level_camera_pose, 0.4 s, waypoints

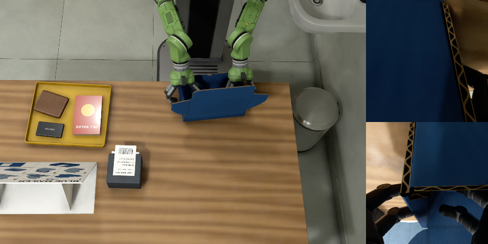R 67 1540 745, 10 81 -58, 99 0 16, 54, tips 19 -30 130, 18 40 138, -18 25 131, -18 -25 130. L 296 1565 777, 10 80 -59, 99 -1 16, 5, tips 19 13 129, 18 -8 129, -18 -8 129, -18 13 130. Base. Camera 2399, 4 92 40, 100 -4 0
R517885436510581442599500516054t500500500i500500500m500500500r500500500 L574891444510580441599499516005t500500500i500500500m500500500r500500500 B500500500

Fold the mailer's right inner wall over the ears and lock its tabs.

R516887435509581442599500516045t500508500i500500501m500498500r500508500 L575895445510578438599500516000t500487492i500517488m500517488r500481487
